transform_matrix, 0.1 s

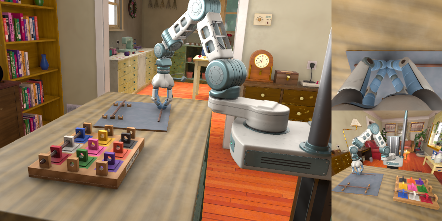R 498 -281 28, 0 0 -100, 60 80 0, 5, tips 0 -12 156, 12 0 157, 0 12 157, -12 0 156. Base. Camera 230 978 396, 19 -94 -29, -98 -21 4
matrix: -0.803 0.596 -0.003 0.498 0.596 0.803 0.001 -0.281 0.003 -0.001 -1.000 0.028; gripper: 0.005; thumb: 0.000 -0.012 0.156; index: 0.012 0.000 0.157; middle: 0.000 0.012 0.157; ring: -0.012 0.000 0.156
base: 0.000 0.000 0.000

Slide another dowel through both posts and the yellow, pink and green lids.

matrix: -0.797 0.603 -0.003 0.499 0.603 0.797 0.001 -0.279 0.003 -0.001 -1.000 0.043; gripper: 0.000; thumb: 0.000 -0.006 0.153; index: 0.001 0.000 0.151; middle: 0.000 0.001 0.151; ring: -0.003 0.000 0.151
